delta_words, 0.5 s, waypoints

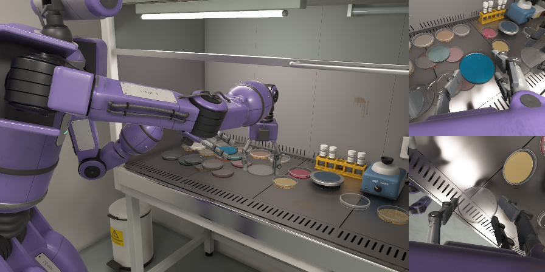R 189 457 1101, -1 100 0, 100 1 -8, 88. L 60 441 1251, 75 62 23, 46 -24 -85, 77. Camera 566, 0 30 95, 100 0 0

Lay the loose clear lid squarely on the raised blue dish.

R right 9 up 15 near 3 cw 1 close 7 L right 9 down 25 near 116 cw 19 close 5
